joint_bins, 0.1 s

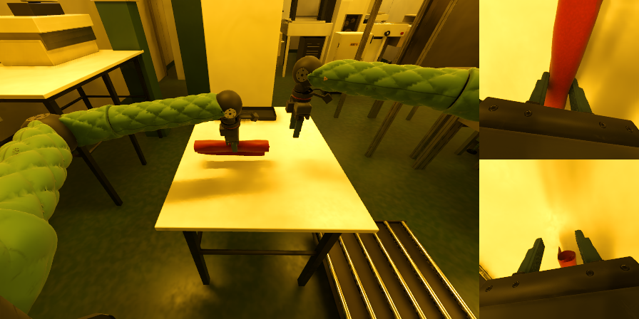R joints 100 33 -95 99 -83 88 -35, 787 -69 166, 0 0 -100, -98 -19 0, 54. L joints 81 47 -81 117 69 -88 -10, 742 156 96, 30 -2 -95, -94 -19 -29, 33. Torso joints 505. Base. Camera 146 18 534, 75 15 -64, 19 -98 0

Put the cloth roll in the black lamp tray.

128 128 128 128 128 128 128 126 128 128 128 128 128 128 128 54 128 131 128 128
